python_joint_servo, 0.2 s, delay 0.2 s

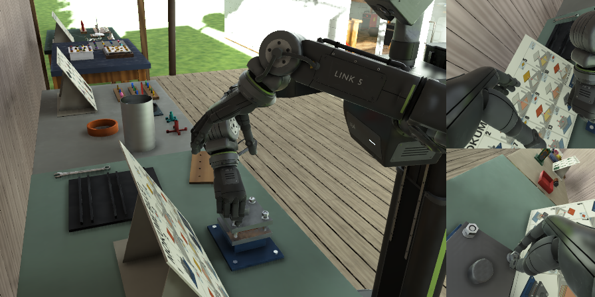R joints 88 -6 -92 59 110 -56 -37, 504 197 103, 0 0 -100, -9 100 0, 2, tips 10 29 105, 14 50 105, 5 38 63, -8 34 57, -18 34 51. L joints 131 61 -110 99 101 -68 18, 539 272 312, 0 0 -100, -94 34 0, 81, tips 13 10 103, 18 -89 104, 3 -90 105, -11 -90 102, -24 -88 86. Torso joints 687. Base. Camera 641 927 619, -13 -90 -42, -99 15 0
right.servo_j([1.535, -0.099, -1.606, 1.034, 1.928, -0.981, -0.651])
right.gripper.move(0.002)
right.move_thumb(0.010, 0.029, 0.105)
right.move_index(0.014, 0.050, 0.105)
right.move_middle(0.005, 0.038, 0.063)
right.move_ring(-0.008, 0.034, 0.057)
right.move_little(-0.018, 0.034, 0.051)
left.servo_j([2.294, 1.057, -1.927, 1.729, 1.755, -1.179, 0.320])
left.gripper.move(0.081)
left.move_thumb(0.013, 0.010, 0.103)
left.move_index(0.018, -0.089, 0.104)
left.move_middle(0.003, -0.090, 0.105)
left.move_ring(-0.011, -0.090, 0.102)
left.move_little(-0.024, -0.088, 0.086)
torso.move(0.687)
base.move(0.000, 0.000, 0.000)

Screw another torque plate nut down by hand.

right.servo_j([1.535, -0.099, -1.606, 1.034, 1.928, -0.981, -0.650])
right.gripper.move(0.009)
right.move_thumb(0.013, 0.024, 0.105)
right.move_index(0.013, 0.055, 0.105)
right.move_ring(-0.008, 0.034, 0.056)
